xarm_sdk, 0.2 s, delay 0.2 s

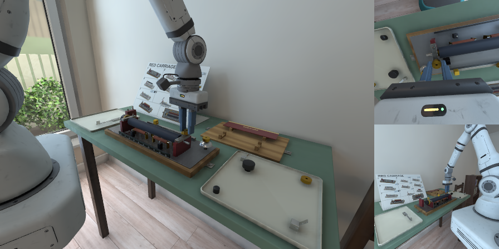R 470 -5 97, 1 0 -100, -21 98 0, 23. Base. Camera 179 -402 307, 55 75 -37, 81 -58 4
arm.set_servo_cartesian([470.4, -4.6, 97.2, -179.9, 0.4, -167.8])
arm.set_gripper_position(177)
base.move(0.0, 0.0, 0.0)

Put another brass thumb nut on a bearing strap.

arm.set_servo_cartesian([471.5, -4.6, 97.0, -180.0, 0.3, -168.3])
arm.set_gripper_position(297)
